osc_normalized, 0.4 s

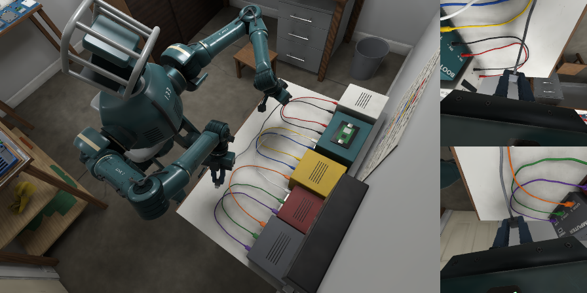R 361 -40 134, 15 -43 -89, 94 34 0, 19. L 388 388 142, 15 45 -88, -95 30 -1, 19. Base. Camera 672 -232 982, -39 31 -86, 80 58 -15

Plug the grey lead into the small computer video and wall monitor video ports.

[0.171, -0.141, 0.159, 0.001, -0.005, 0.309, 1.00, 0.266, -0.456, 0.147, 0.006, 0.003, -0.322, 1.00, 0.000, 0.000, 0.000]
